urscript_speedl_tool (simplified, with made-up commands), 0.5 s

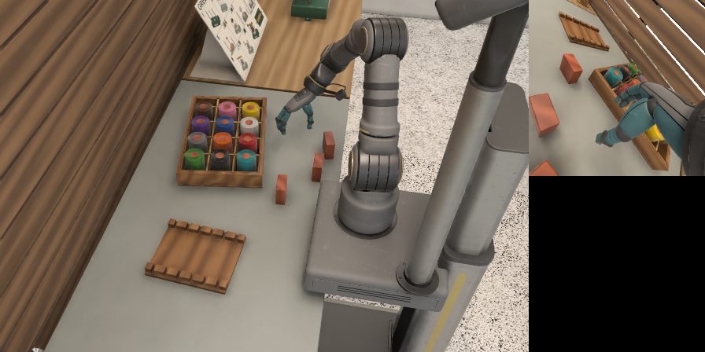R 89 969 1141, 2 99 -10, -96 -1 -27, 63, tips 12 2 105, 17 77 105, 3 77 106. Base. Camera 1878, 0 71 70, 100 0 0

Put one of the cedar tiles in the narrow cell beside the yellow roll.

speedl(in_tool([-0.023, -0.156, 0.032, -0.05, 0.09, 0.31]), a=5)
rq_move(56)
set_thumb([0.000, 0.000, 0.000])
set_index([0.000, 0.000, 0.000])
set_middle([0.000, 0.000, 0.000])
set_base([0.000, 0.000, 0.000])
